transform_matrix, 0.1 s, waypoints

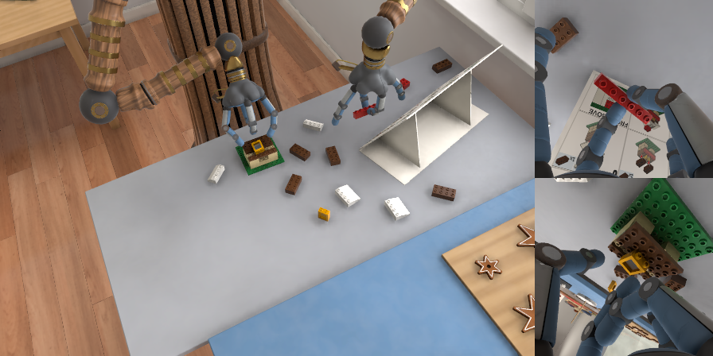R 410 -81 103, 64 -7 -76, 11 99 0, 75, tips 0 -47 179, -24 0 114, 0 47 179, 14 0 156. L 506 271 131, 0 0 -100, -100 5 0, 9, tips 0 19 181, 116 0 177, 0 -9 175, -116 0 177. Base. Camera 1342 -357 1197, -56 18 -81, 42 90 -9
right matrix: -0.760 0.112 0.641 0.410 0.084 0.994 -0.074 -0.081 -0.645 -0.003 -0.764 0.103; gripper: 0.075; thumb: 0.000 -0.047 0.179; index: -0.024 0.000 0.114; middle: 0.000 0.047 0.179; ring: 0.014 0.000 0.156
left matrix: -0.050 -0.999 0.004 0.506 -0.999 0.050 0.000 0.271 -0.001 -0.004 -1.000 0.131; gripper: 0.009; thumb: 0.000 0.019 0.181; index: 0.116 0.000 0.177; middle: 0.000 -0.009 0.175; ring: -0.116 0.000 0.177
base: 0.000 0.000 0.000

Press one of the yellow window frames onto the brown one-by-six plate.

right matrix: -0.760 0.112 0.641 0.410 0.084 0.994 -0.075 -0.080 -0.645 -0.003 -0.764 0.102; thumb: 0.000 -0.048 0.179; index: -0.026 0.000 0.113; ring: 0.020 0.000 0.146
left matrix: -0.048 -0.999 -0.004 0.506 -0.999 0.048 0.005 0.272 -0.005 0.004 -1.000 0.131; gripper: 0.000; thumb: 0.000 0.002 0.172; middle: -0.001 0.014 0.159
